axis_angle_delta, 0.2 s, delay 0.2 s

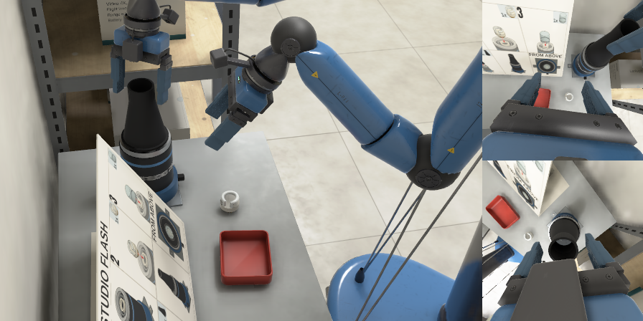R 705 29 272, 5 20 -98, 96 -28 -1, 86. L 547 134 284, 57 6 -82, 11 -99 0, 80. Camera 446 1050 1029, 4 -74 -67, -100 -8 3

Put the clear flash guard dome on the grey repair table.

right position: 0.0 0.0 -1.6; rotation: 0.12 -0.95 -0.28 0.2
left position: 0.0 0.0 0.0
